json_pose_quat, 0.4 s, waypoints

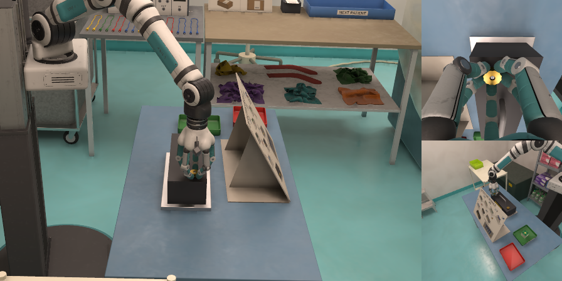R 468 -501 932, -1 -1 -100, -46 89 0, 22, tips 0 -18 146, 19 -6 147, 13 15 147, -11 15 146, -17 -5 146. Base. Camera 204 -1991 1802, 18 87 -45, 98 -18 4
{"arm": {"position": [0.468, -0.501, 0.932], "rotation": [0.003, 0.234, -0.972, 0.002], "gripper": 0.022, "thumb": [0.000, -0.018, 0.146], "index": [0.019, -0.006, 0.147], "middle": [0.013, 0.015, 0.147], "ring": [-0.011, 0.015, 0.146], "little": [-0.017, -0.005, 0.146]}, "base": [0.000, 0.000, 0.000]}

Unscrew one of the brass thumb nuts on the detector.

{"arm": {"position": [0.467, -0.500, 0.931], "rotation": [-0.001, 0.155, -0.988, -0.001], "gripper": 0.024, "thumb": [0.000, -0.020, 0.146], "index": [0.020, -0.007, 0.146], "middle": [0.014, 0.016, 0.147], "ring": [-0.012, 0.016, 0.146], "little": [-0.019, -0.005, 0.145]}}
